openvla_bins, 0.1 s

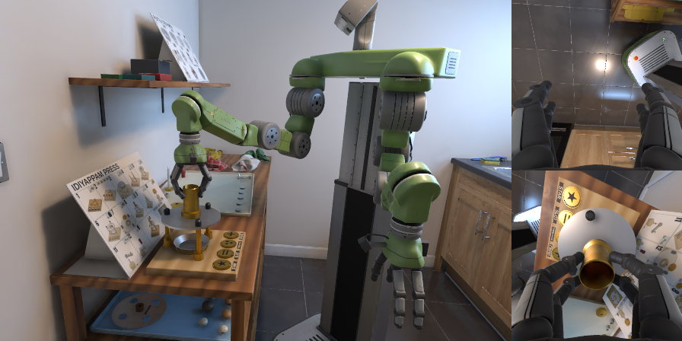R -196 64 953, -3 96 26, -95 5 -31, 35, tips 19 -25 147, 18 26 147, -18 26 146, -18 -25 147. L 298 272 680, -3 96 26, 5 -26 96, 126, tips 18 74 147, 18 -74 146, -18 -74 147, -18 74 147. Base. Camera 1378, 4 -96 -26

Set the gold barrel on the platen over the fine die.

128 128 128 130 87 117 94 128 126 128 128 130 128 128 129 128 128 126 128 128 128 128 128 128 128 255 128 128 128 128 128 128 128 128 128 128 128 128 128 128 128
